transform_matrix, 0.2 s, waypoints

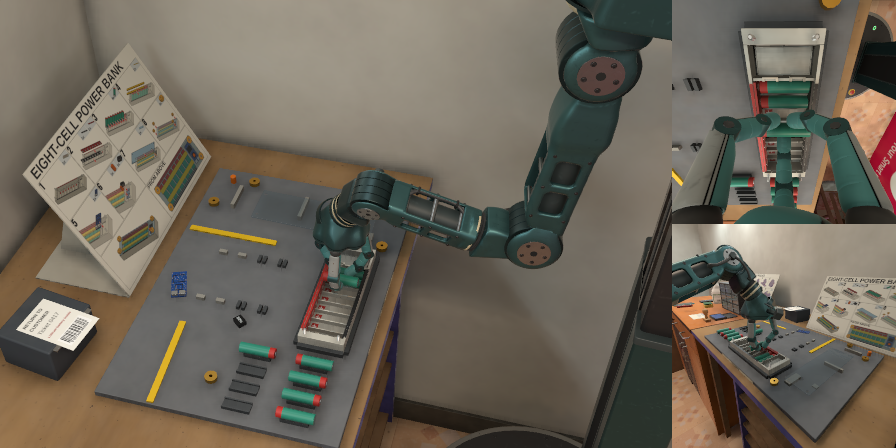R 433 26 62, 0 0 -100, -89 46 0, 17, tips 0 -14 150, 11 6 150, -20 12 153. Base. Camera 78 1124 1267, 23 -69 -68, -95 -31 0
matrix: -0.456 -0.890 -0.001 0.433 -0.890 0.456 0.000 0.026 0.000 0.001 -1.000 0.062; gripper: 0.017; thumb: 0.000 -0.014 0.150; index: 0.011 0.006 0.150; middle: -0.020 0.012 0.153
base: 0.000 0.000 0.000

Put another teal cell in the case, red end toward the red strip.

matrix: -0.456 -0.890 0.000 0.433 -0.890 0.456 0.000 0.026 0.000 0.000 -1.000 0.062; gripper: 0.002; thumb: 0.000 -0.012 0.149; index: 0.007 0.004 0.148; middle: -0.009 0.005 0.148
